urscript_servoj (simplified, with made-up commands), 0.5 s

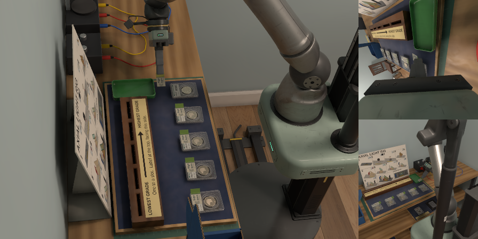R joints 10 34 -30 107 48 82 -64, 456 -122 900, 0 67 -74, 1 -74 -67, 0. Torso joints 447. Camera 642 1015 2043, -15 -63 -76, -99 14 7
servoj([0.1673, 0.5927, -0.5273, 1.8639, 0.8291, 1.4260, -1.1174])
rq_move(255)
set_torso([0.447])

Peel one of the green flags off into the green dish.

servoj([0.1589, 0.7653, -0.4867, 1.5784, 0.9095, 1.4885, -0.9919])
